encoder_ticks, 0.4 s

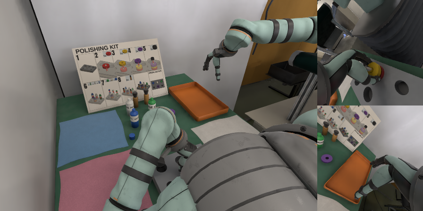R joints 96 45 -77 96 -146 90 -130, 576 -62 210, 0 0 -100, 100 0 0, 81, tips 13 -10 103, 18 89 104, 3 90 105. L joints 13 36 -15 134 122 -126 -9, 270 157 61, 0 0 -100, 34 94 0, 40, tips 13 -13 104, 18 -65 105, 4 -66 105. Torso joints 240. Base. Camera -11 349 532, 78 -25 -58, -30 -95 0
3139,2561,1170,3139,382,3070,569,81,13,-10,103,18,89,104,3,90,105,2199,2463,1879,3570,3434,616,1950,40,13,-13,104,18,-65,105,4,-66,105,240,0,0,2048

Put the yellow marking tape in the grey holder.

3139,2561,1170,3139,382,3070,569,81,13,-10,103,18,89,104,3,90,105,2192,2450,1884,3568,3434,600,1952,24,13,-25,103,18,-56,104,3,-61,105,240,0,0,2048
